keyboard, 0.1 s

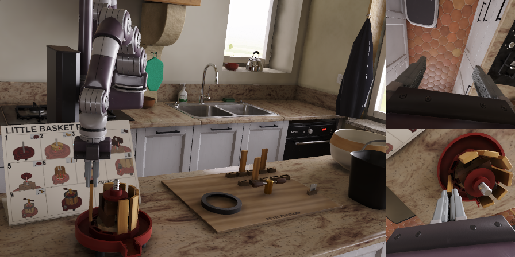R -235 443 1001, 0 100 0, 98 0 22, 8. L -410 268 2071, 0 100 0, -50 0 86, 94. Base. Camera 623, 2 26 97, 100 -10 0

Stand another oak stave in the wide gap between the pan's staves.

R> d1 f1 w1 x8
